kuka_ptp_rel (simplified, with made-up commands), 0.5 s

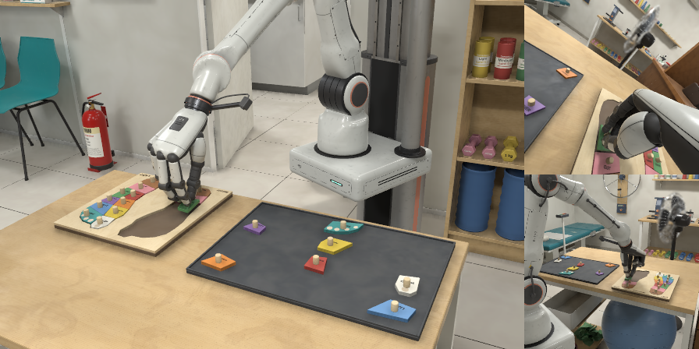R joints -3 9 117 19 21 -39, 634 77 53, 1 0 -100, 97 26 1, 1, tips 22 54 177, 34 77 178, 9 74 179, -14 58 88, -30 57 80. Torso joints 348. Camera 1140 1083 588, -53 -74 -40, -80 60 -4

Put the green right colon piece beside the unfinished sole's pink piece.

PTP_REL {A1 -0.42, A2 -0.24, A3 0.34, A4 -1.40, A5 -0.65, A6 1.62}
GRIP(0.2)
